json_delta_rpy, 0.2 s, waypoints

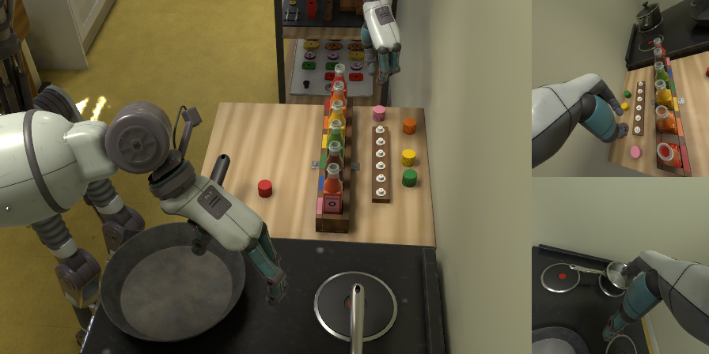R 805 -245 324, 0 0 -100, 100 0 0, 119, tips 21 -14 152, 30 130 154, 6 130 155. L 690 460 183, -1 -1 -100, -83 55 1, 9, tips 22 -36 152, 24 -76 153, 9 -54 92. Base. Camera 1191 -673 1084, -42 56 -71, 83 55 -5

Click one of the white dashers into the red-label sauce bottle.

{"right": {"position": {"x": 0.5, "y": -0.2, "z": -0.2}, "index": {"index_x": 0.0, "index_y": -0.1, "index_z": 0.0}, "middle": {"middle_x": 0.0, "middle_y": -0.1, "middle_z": 0.0}}, "left": {"position": {"x": 11.6, "y": -0.5, "z": -35.0}, "rotation": {"roll": 0.7, "pitch": -0.7, "yaw": 5.0}, "grip": 0.04, "thumb": {"thumb_x": 0.0, "thumb_y": -6.0, "thumb_z": -1.0}, "index": {"index_x": 0.0, "index_y": 3.0, "index_z": -1.0}, "middle": {"middle_x": 0.0, "middle_y": 0.0, "middle_z": -2.0}}, "base": {"forward": 0.1, "left": 0.0, "turn_left": 0.0}}
